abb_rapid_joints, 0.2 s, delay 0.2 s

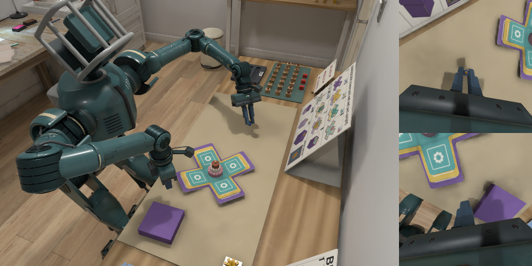R joints 129 39 -124 124 -69 66 27, 367 -142 79, 4 4 -100, 71 -71 -1, 0. L joints 104 67 -107 101 -78 57 -16, 517 286 63, 33 -35 -87, -73 -68 0, 12. Torso joints 262. Base. Camera 724 -663 837, -31 69 -66, 92 39 -3
T_ROB_R: MoveAbsJ [129.0,39.5,-123.9,123.8,-69.5,66.2,26.9], vmax, fine, tool0;
T_ROB_R: g_MoveTo 0.0;
T_ROB_L: MoveAbsJ [104.5,66.8,-106.8,101.2,-77.5,57.4,-16.0], vmax, fine, tool0;
T_ROB_L: g_MoveTo 11.7;
Set_torso [262.4];
Set_base [0.0,0.0,0.0];

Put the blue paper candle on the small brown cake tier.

T_ROB_L: MoveAbsJ [106.8,57.9,-104.9,103.2,-72.9,60.9,-18.9], vmax, fine, tool0;
T_ROB_L: g_MoveTo 7.9;
